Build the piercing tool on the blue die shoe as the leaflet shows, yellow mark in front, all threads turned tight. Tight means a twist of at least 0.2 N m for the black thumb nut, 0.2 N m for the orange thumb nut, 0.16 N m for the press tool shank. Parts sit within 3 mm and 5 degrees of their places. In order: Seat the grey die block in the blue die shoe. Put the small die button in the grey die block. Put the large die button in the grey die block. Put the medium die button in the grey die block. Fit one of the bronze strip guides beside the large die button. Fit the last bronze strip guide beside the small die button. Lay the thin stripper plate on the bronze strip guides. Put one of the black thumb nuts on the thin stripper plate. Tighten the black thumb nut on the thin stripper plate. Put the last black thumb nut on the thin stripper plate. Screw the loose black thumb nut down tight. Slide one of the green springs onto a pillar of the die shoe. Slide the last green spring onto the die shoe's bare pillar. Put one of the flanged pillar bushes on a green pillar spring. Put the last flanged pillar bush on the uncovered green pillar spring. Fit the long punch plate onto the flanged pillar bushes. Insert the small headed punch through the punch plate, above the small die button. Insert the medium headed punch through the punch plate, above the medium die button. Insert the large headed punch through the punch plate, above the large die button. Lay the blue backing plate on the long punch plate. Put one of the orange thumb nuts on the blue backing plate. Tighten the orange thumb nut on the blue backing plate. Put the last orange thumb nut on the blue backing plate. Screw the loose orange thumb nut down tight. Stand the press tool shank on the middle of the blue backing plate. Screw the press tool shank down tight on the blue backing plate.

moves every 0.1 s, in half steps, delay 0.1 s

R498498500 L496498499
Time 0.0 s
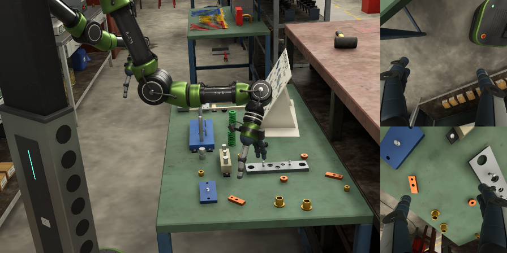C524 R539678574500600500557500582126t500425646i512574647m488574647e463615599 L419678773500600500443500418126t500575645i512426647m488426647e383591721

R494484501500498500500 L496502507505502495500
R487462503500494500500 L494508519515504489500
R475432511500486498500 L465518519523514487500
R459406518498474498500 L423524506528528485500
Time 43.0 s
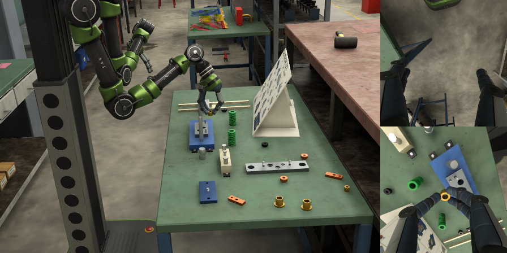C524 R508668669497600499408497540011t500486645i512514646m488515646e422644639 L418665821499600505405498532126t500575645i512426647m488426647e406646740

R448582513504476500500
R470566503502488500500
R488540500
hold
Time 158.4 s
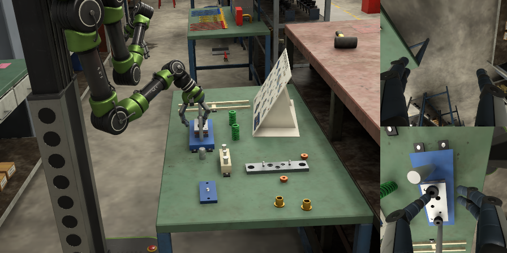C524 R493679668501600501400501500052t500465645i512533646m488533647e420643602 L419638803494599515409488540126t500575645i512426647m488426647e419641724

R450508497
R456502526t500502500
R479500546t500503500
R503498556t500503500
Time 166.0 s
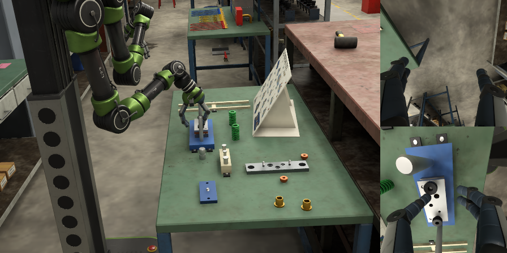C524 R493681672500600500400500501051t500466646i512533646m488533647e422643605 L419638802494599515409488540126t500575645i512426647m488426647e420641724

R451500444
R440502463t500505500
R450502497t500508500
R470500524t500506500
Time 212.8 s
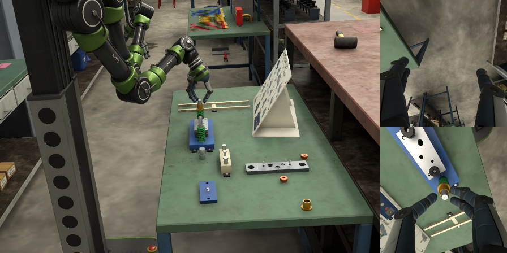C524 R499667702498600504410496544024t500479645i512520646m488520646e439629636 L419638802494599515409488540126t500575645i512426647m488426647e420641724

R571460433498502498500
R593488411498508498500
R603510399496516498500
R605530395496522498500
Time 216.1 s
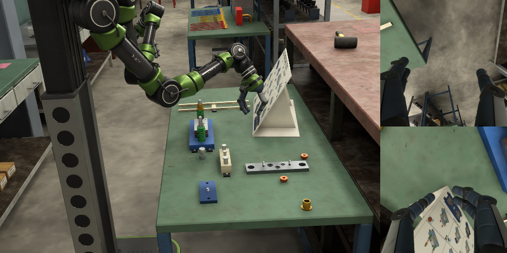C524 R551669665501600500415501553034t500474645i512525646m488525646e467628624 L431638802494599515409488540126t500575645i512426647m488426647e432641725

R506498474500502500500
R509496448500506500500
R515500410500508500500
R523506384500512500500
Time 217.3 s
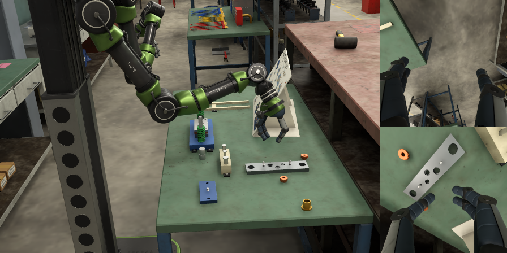C524 R563675611500600501424499565034t500474645i512525646m488525646e467633604 L432638803494599515409488540126t500575645i512426647m488426647e432641725

R528518348498506500500
R528516348498506500500
R530514348
R528512348500504498500
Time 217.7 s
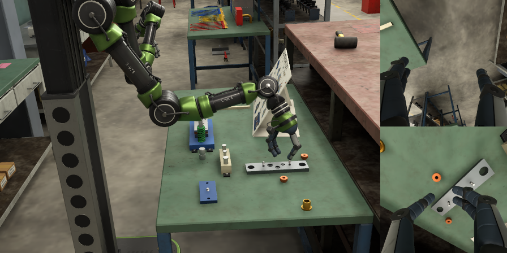C524 R569678586499600500426499567034t500474645i512525646m488525646e469633595 L432638802494599515409488540126t500575645i512426647m488426647e432641725

R526514348500504498500
R526514348500506498500
R522516354500506498500
R518518366500506498500
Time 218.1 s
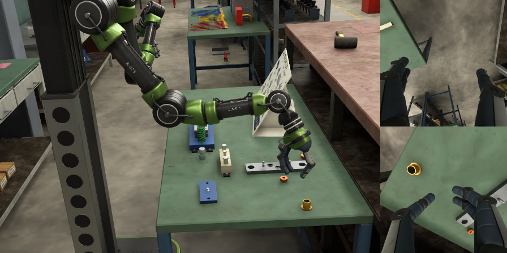C524 R573681563499600500428499569034t500474645i512525646m488525646e475629586 L432638802494599515409488540126t500575645i512426647m488426647e432641725

R511522398
R505526432498504500500
R500520466
hold
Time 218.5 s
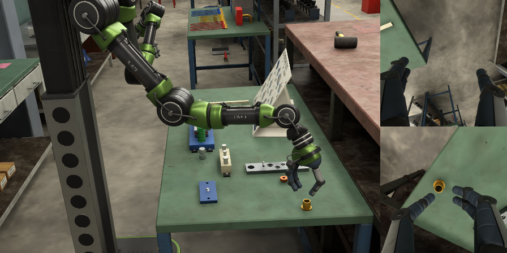C524 R576685543499600501430499571034t500474645i512525646m488525646e480624578 L432638802494599515409488540126t500575645i512426647m488426647e432641725

hold
hold
hold
hold
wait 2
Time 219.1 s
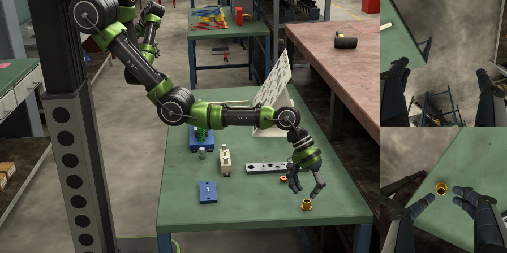C524 R576686542500600500430500571034t500474645i512525646m488525646e480624577 L432638802494599515409488540126t500575645i512426647m488426647e432641725

hold
R498498500
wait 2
R504508498
R510520494
R510532494
R506538494
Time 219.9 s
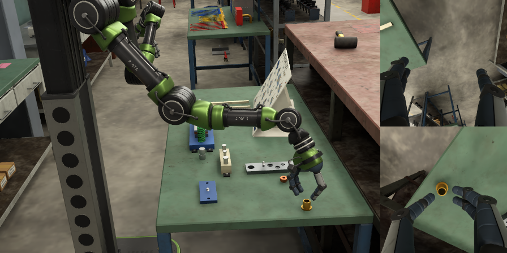C524 R577687542499600500430500571034t500474645i512525646m488525646e481623577 L432638802494599515409488540126t500575645i512426647m488426647e432641725

R500536496
R498530498
R498518500
hold
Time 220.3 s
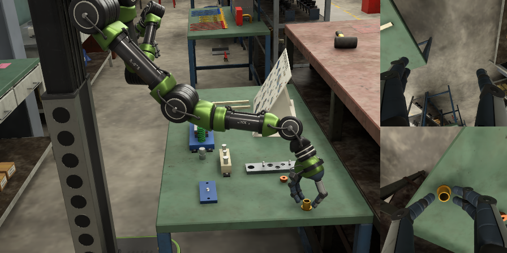C524 R578694541499600500430499571034t500474645i512525646m488525646e483621576 L432638802494599515409488540126t500575645i512426647m488426647e432641725

hold
hold
Rt500504500i500496500m500496500
Rt500505500m500495500
Rt500505500i500496500
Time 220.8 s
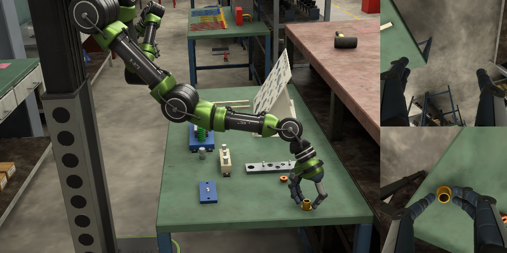C524 R578695541500600500430500571030t500476645i512523646m488523646e484621576 L432638802494599515409488540126t500575645i512426647m488426647e432641725

Rt500505500i500496500m500495500
Rt500505500i500496500m500495500
Rt500505500i500496500m500495500
Rt500505500i500496500m500495500
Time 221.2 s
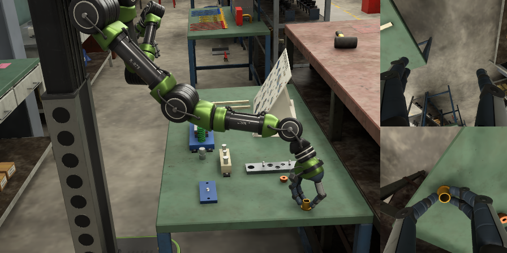C524 R578695541500600500430500571018t500482646i512518646m488517647e484621576 L432638802494599515409488540126t500575645i512426647m488426647e432641725

Rt500499500i500496500m500499500
Rt500503498i500498499m500498499
Rt500509497i500495498m500494498
Rt500513495i500493497m500492497
Rt500509497i500494498m500494498
Ri500493498m500493498
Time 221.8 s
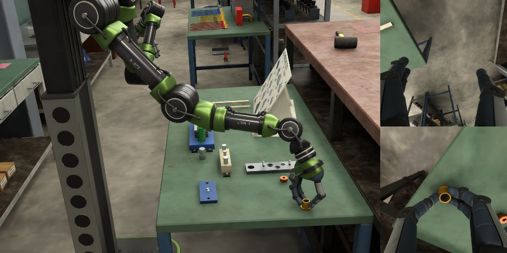C524 R578695541500600500430500571015t500485645i512517646m488516647e484621576 L432638802494599515409488540126t500575645i512426647m488426647e432641725

hold
hold
R494478504
R486460514500498500500
R467448542500492500500
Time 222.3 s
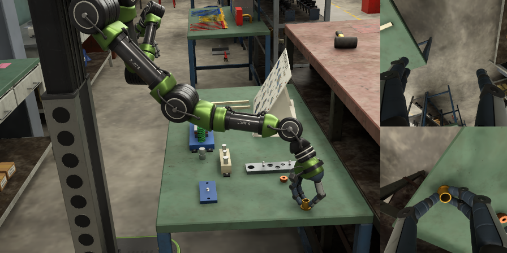C524 R578695541500600500430500571015t500485645i512517646m488516647e483621576 L432638802494599515409488540126t500575645i512426647m488426647e432641725

R445450573500486500500
R427452599500484500500t500509497i500492497m500492497
R419454613502484502500t500510496i500491496m500491496
R415456619502486502500t500511496i500490496m500490496
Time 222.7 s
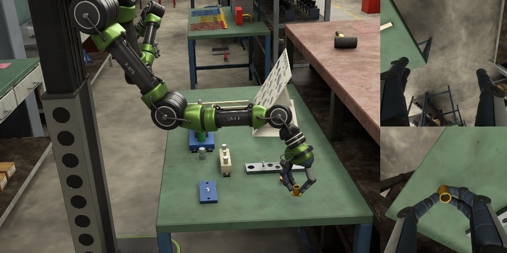C524 R570686552500600499426500567015t500485645i512517646m488516647e472630582 L432638802494599515409488540126t500575645i512426647m488426647e432641725

R415456621502486502500
R415458621500488502500
R415458621500488502500
R413458621502490504500
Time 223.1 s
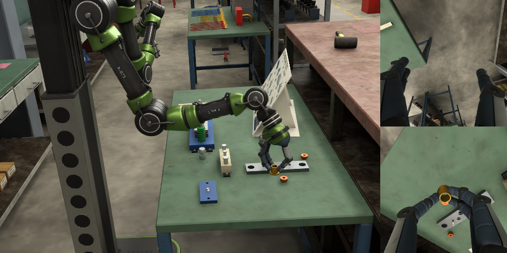C524 R558679570500600500421500561014t500485645i512517646m488515646e457638590 L432638802494599515409488540126t500575645i512426647m488426647e432641725

R413456619502490504500
R413456619502490502500
R415456619502488502500
R415458621502488502500
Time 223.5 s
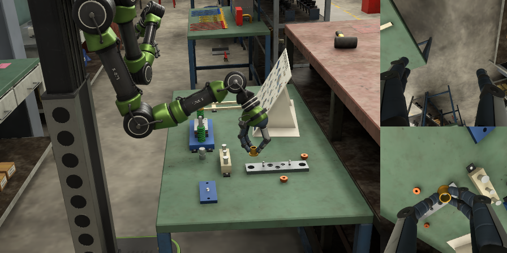C524 R542671593499600500417499556014t500485645i512517646m488515646e446642595 L432638802494599515409488540126t500575645i512426647m488426647e432641725

R415458621502486504500
R415460621502484504500
R415462621502480502500
R415464623502476502500
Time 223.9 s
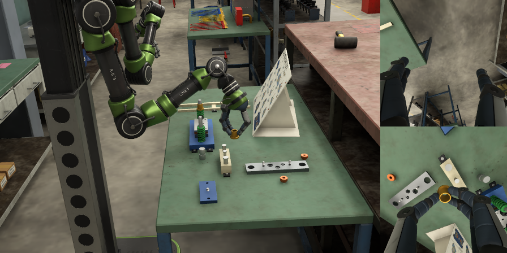C524 R529665611498600500413499550014t500485645i512517646m488515646e438643597 L432638802494599515409488540126t500575645i512426647m488426647e432641725

R416466625502470502500
R416470625502464502500
R416478625502458504500
R419488619502454504500
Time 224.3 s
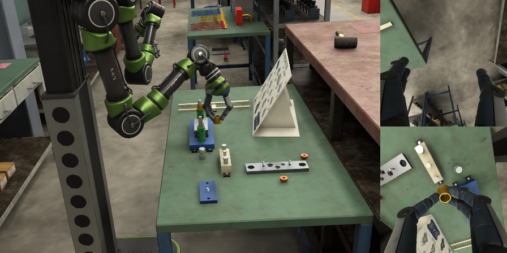C524 R513658635498600500406498534014t500485645i512517646m488515646e435643599 L432638803494599515409488540126t500575645i512426647m488426647e432641725

R425498609504452502500
R443512583504460502500
R463524552502472502500
R480522526
